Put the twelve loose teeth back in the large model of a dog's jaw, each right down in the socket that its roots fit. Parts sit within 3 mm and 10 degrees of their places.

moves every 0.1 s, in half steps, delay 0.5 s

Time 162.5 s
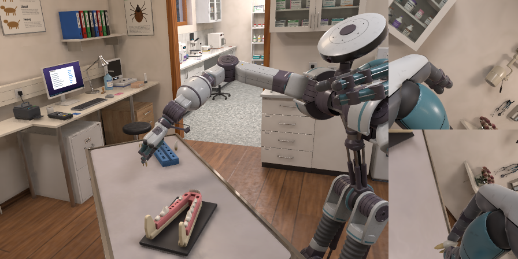C520 R443658578452587505465486407000t522544652i525572655m509556579e544578684 L564541394403522511515517597119t521514652i530370654m506370654e654645407

R534502426497458499500e475560466
R535502423499456498500e473556458
R535500423499458498500e473552450
R535502423499458498500e473548443
R533502424497458499500e473540436
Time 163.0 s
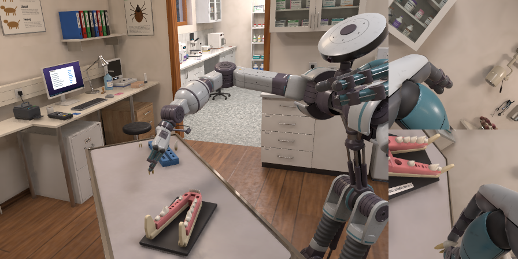C520 R452657558453587485502484401000t522544652i525572655m509556579e539589679 L564541394403522511515517597119t521514652i530370654m506370654e654645407

R533502424499458498500e471534430
R533502424499458498500e471530423
R531502425499460498500e474526419
R527498430499464498500e479518420
R528506438500466500500e483516422
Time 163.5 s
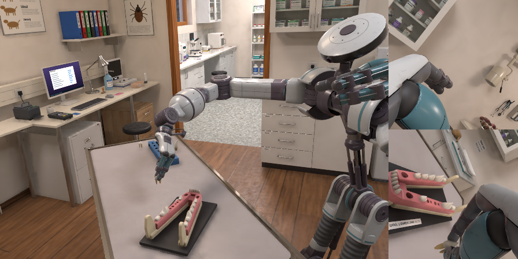C520 R462657537463587468539484410000t522544652i525572655m509556579e532601666 L564541394403522511515517597119t521514652i530370654m506370654e654645407

R521514449500472500500e486516434
R516522463500480500500e491516448
R510526476501488497500
R505516487500494500500
hold
